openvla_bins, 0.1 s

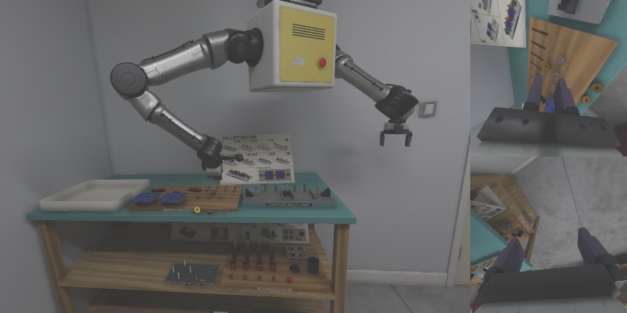R 789 -63 1094, 4 98 20, 93 4 -37, 94. L -72 73 921, 9 55 83, -4 84 -54, 24. Base. Camera 1228, -4 -98 -20

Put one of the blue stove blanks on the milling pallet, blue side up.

128 128 128 128 128 128 255 106 124 125 138 128 127 65 128 128 128
